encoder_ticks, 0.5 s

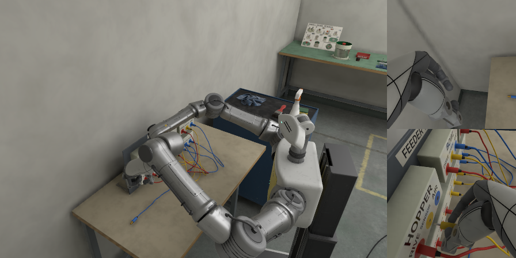R joints 107 32 -98 69 -93 93 3, 727 -75 199, 61 6 -79, -35 -87 -34, 3, tips 17 35 122, 19 60 124, 7 49 68, -11 46 60. L joints 115 87 -80 87 -84 83 -134, 602 350 462, 5 -17 -98, -96 -29 0, 10, tips 17 -32 122, 18 -70 124, 7 -47 80, -11 -43 71. Torso joints 653. Base. Camera 245 1027 1171, 20 -81 -54, -97 -24 1
3269,2407,939,2828,984,3108,2084,3,17,35,122,19,60,124,7,49,68,-11,46,60,3359,3040,1134,3040,1094,2994,525,10,17,-32,122,18,-70,124,7,-47,80,-11,-43,71,653,0,0,2048

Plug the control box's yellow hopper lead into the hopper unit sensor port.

3268,2405,932,2818,974,3106,2096,0,20,41,121,20,54,121,7,49,67,-11,46,61,3359,3040,1134,3040,1093,2994,525,10,16,-32,122,18,-69,124,7,-47,81,-11,-44,72,653,0,0,2048
